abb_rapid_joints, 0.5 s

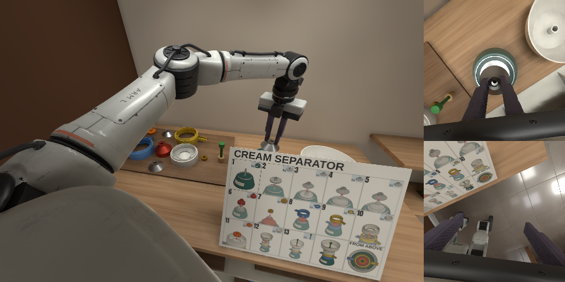R joints 106 44 -78 107 -70 109 -112, 397 -188 294, -1 0 -100, 0 -100 0, 128. L joints 105 23 -110 56 106 -82 36, 629 218 184, 10 1 -100, 10 -99 0, 25. Torso joints 396. Base. Head 43 38. Camera 133 59 538, 57 54 -61, 69 -73 0
T_ROB_R: MoveAbsJ [106.5,43.9,-77.8,107.5,-70.4,108.7,-111.9], vmax, fine, tool0;
T_ROB_R: g_MoveTo 128.0;
T_ROB_L: MoveAbsJ [105.1,23.5,-109.6,55.9,105.8,-82.3,35.8], vmax, fine, tool0;
T_ROB_L: g_MoveTo 25.3;
Set_torso [396.0];
Set_base [0.0,0.0,0.0];
Set_head [43.4,37.8];

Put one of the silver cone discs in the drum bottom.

T_ROB_R: MoveAbsJ [106.4,43.9,-77.8,107.6,-70.4,108.6,-111.9], vmax, fine, tool0;
T_ROB_L: MoveAbsJ [101.1,23.8,-111.8,57.5,104.7,-76.6,36.9], vmax, fine, tool0;
T_ROB_L: g_MoveTo 16.3;
Set_base [-0.1,0.0,0.0];
Set_head [43.3,37.7];
